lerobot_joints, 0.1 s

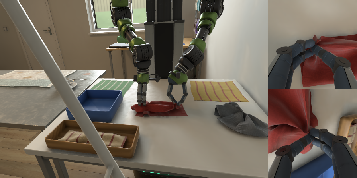R joints -31 -11 81 1 -76 27, 384 -84 54, 56 1 -83, 83 6 56, 0, tips 0 -5 145, 12 3 146, -12 5 146. L joints -23 -20 82 55 -33 55, 374 79 54, 56 0 -83, -8 -99 -6, 0, tips 0 6 144, 12 -4 146, -12 -4 146. Torso joints 842. Base. Camera 1071 42 451, -88 -21 -42, -19 98 -7
{"right_j1.pos": -30.5, "right_j2.pos": -11.0, "right_j3.pos": 81.4, "right_j4.pos": 1.3, "right_j5.pos": -76.5, "right_j6.pos": 27.0, "right_grip.pos": 0, "right_thumb_x.pos": 0.0, "right_thumb_y.pos": -5.0, "right_thumb_z.pos": 145.2, "right_index_x.pos": 11.5, "right_index_y.pos": 3.1, "right_index_z.pos": 146.0, "right_middle_x.pos": -11.5, "right_middle_y.pos": 5.3, "right_middle_z.pos": 145.9, "left_j1.pos": -22.6, "left_j2.pos": -20.2, "left_j3.pos": 81.9, "left_j4.pos": 54.7, "left_j5.pos": -32.9, "left_j6.pos": 54.6, "left_grip.pos": 0, "left_thumb_x.pos": 0.0, "left_thumb_y.pos": 6.1, "left_thumb_z.pos": 144.3, "left_index_x.pos": 11.5, "left_index_y.pos": -3.8, "left_index_z.pos": 145.7, "left_middle_x.pos": -11.5, "left_middle_y.pos": -3.6, "left_middle_z.pos": 146.0, "t1.pos": 842.1, "forward.pos": 0.0, "left.pos": 0.0, "turn_left.pos": 0.0}

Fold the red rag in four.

{"right_j1.pos": -30.8, "right_j2.pos": -10.8, "right_j3.pos": 80.7, "right_j4.pos": 0.6, "right_j5.pos": -75.4, "right_j6.pos": 27.6, "right_grip.pos": 0, "right_thumb_x.pos": 0.0, "right_thumb_y.pos": 20.1, "right_thumb_z.pos": 130.1, "right_index_x.pos": 11.5, "right_index_y.pos": -16.6, "right_index_z.pos": 136.0, "right_middle_x.pos": -11.5, "right_middle_y.pos": -13.0, "right_middle_z.pos": 136.5, "left_j1.pos": -23.3, "left_j2.pos": -19.9, "left_j3.pos": 80.7, "left_j4.pos": 56.5, "left_j5.pos": -30.7, "left_j6.pos": 52.3, "left_grip.pos": 0, "left_thumb_x.pos": 0.0, "left_thumb_y.pos": -16.8, "left_thumb_z.pos": 130.0, "left_index_x.pos": 11.5, "left_index_y.pos": 14.3, "left_index_z.pos": 136.0, "left_middle_x.pos": -11.5, "left_middle_y.pos": 13.9, "left_middle_z.pos": 135.9, "t1.pos": 842.1, "forward.pos": 0.0, "left.pos": -0.1, "turn_left.pos": 0.0}
